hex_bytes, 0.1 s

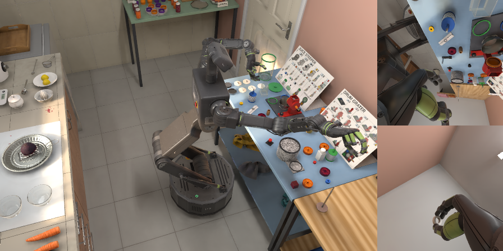R 690 994 809, 31 32 -90, 34 -92 -21, 18, tips 15 29 124, 24 62 125, 6 62 125, -10 43 56, -22 42 51. L 481 1271 1694, 56 2 -82, 43 -86 27, 70, tips 15 -4 124, 24 -89 125, 7 -89 125, -10 -40 66, -22 -39 60. Base. Camera 1569, 0 72 69, 100 0 0

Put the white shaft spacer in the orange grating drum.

8648A17517367C8799F7680080080080080080080080080080080080080080080080080080080080080043F800800800800800800800800800800800800800800800800800800
